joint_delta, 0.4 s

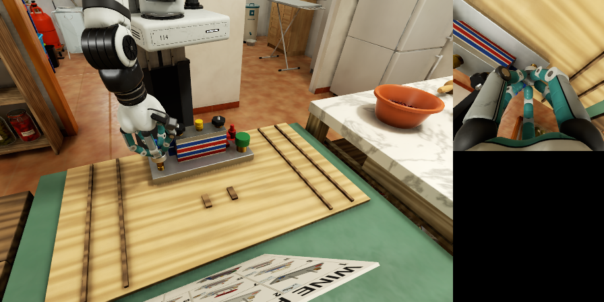R joints 35 38 113 12 38 80, 443 -228 114, -4 19 -98, -58 -80 -13, 21, tips 0 -19 147, 17 -5 146, 11 15 147, -11 15 147, -17 -6 147. Torso joints 754. Base. Camera 914 -370 481, -61 48 -63, 60 80 3

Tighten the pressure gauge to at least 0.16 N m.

R501500499500502009501t500500500i500500500m500500500r500499500l500500500 B500500500
